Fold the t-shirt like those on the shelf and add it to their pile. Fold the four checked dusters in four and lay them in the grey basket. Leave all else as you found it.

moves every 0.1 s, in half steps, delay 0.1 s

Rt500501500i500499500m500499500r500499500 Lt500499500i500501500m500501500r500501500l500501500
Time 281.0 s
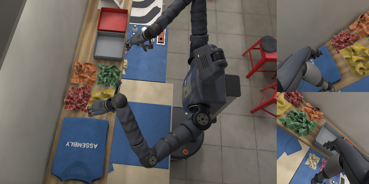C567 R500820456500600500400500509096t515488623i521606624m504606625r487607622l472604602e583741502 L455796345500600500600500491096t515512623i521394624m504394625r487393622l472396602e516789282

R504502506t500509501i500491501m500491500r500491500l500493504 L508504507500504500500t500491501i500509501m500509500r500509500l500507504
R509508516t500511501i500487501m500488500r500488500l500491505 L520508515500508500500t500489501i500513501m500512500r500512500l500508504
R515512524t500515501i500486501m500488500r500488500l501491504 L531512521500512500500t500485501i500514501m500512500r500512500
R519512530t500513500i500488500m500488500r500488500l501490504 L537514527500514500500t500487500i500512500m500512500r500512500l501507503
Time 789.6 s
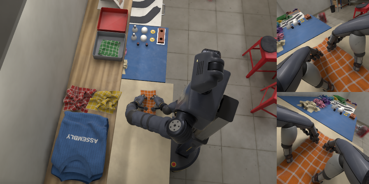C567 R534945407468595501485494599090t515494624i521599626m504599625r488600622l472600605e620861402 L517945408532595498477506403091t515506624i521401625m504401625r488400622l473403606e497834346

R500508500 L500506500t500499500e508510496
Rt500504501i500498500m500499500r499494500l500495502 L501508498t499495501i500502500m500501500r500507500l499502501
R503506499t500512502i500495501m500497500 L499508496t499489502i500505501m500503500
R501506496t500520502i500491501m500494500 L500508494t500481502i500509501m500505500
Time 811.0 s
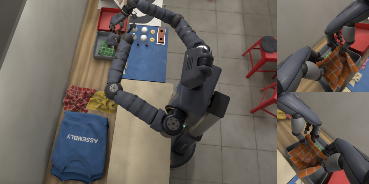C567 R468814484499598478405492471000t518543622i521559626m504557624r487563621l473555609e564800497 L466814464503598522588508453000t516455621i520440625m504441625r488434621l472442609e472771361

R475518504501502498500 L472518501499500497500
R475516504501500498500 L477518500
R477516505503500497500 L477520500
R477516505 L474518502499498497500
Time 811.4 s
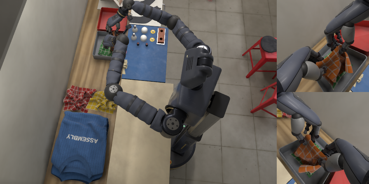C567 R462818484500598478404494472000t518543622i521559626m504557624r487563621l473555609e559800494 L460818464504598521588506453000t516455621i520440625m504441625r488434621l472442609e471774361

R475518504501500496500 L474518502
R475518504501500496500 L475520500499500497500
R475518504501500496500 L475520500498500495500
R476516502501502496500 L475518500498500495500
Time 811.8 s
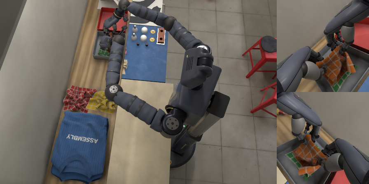C567 R457822485503598479404497471000t518543622i521559626m504557624r487563621l473555609e553800492 L455822465507598520589504454000t516455621i520440625m504441625r488434621l472442609e472777362

R478516503504502495500 L477518500498500495500e503504503
R482518504504500495500 L478518501498500495500
R484516505501500496500 L480516502497500497500
R486514504501500496500 L485516501499500497500
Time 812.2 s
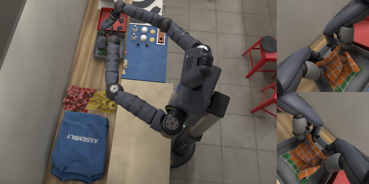C567 R453826485507598480404501472000t518543622i521559626m504557624r487563621l473555609e547799488 L450826465511598518589499454000t516456621i520440625m504441625r488434621l472442609e472779363

R489514502503500497500 L487514500499500497500
R490512503503500497500 L490514499499500497500
R493512502 L492514499499500497500
R497510503501502498500 L494512500499500497500
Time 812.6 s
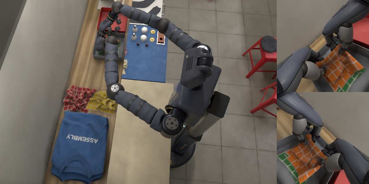C567 R450829486509598481404504471000t518543622i521559626m504557624r487563621l473555609e543798486 L448829466513598517589497454000t516456621i520440625m504441625r488434621l472442609e473781365

R497508503501502498500 L496508499
R499504502501500498500 L496504499
hold
hold
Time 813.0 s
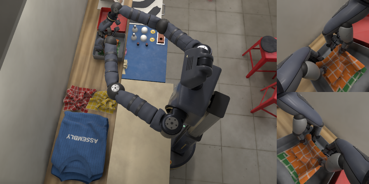C567 R450831486511598482404505472000t518543622i521559626m504557624r487563621l473555609e542798485 L447830466514598517588496454000t516456621i520440625m504441625r488434621l472442609e474782365

hold
hold
R497502503 L494502498498500499500
R492504504 L490506499
R490504505 L488508498
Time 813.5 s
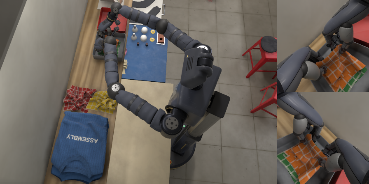C567 R449831486511598481404505472000t518543622i521559626m504557624r487563621l473555609e541798484 L447831466514598516588495454000t516456621i520440625m504441625r488434621l472442609e474782366

R490504505 L487508500
R492504506 L489506501
R494504504 L492504499
R497502503
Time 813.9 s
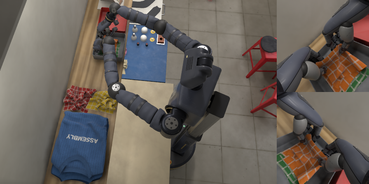C567 R447832486511598481404505471000t518543622i521559626m504557624r487563621l473555609e539797483 L445832466514598516588495454000t517456621i520440625m504441625r488434621l472442609e475783367

L499502497
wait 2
Ri499487496 Lt501489496
Rt499506497i500492497m500500499r500501501l499504500 Lt500496498i500506498m500501499r499499501l500497500
Rt498492501i500502499m500507500r500504501l500507500 Lt499509502i501498500m500495500r499498501l500491500
Rt497483502i500509500m500511501r500506501l500511500 Lt498519503i501492500m500491500r499497501l498488500
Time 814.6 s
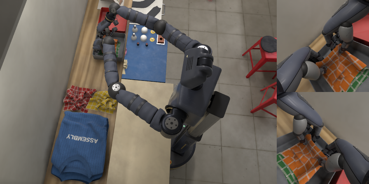C567 R447832486511598482404505471000t518543622i521559626m504558624r487563621l473556609e538797482 L444832466514598516588495453000t517456621i520440625m504440625r488434621l472442609e475783367

Rt498481502i500511500m500510501 Lt498520503i500491500m500491501l500491500
Rl500509500 Lt499514502r500498500l501494500
Rt500495501i500503500l500506500 L500500500t500505500
Lt500501500
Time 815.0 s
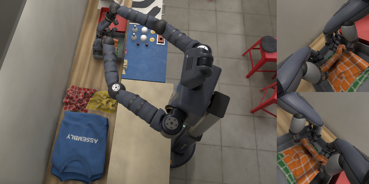C567 R447832487511598482404505472028t515525624i521569625m504569625r487569622l473567609e538797482 L444832466514598516588495454028t515475624i521432625m504431625r487431622l472430609e475783367

hold
R500500500
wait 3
R498498499 L498498499
hold
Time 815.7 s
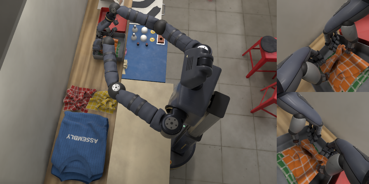C567 R447832487511598482404505472030t515525625i521569625m504569625r487569622l473571609e538797482 L444832466514598516588495454030t515476624i521431625m504431625r487430622l473429609e475783367

R498498499
R498498499 L498498499
R498494499 L497494501
R498490499 L497490501
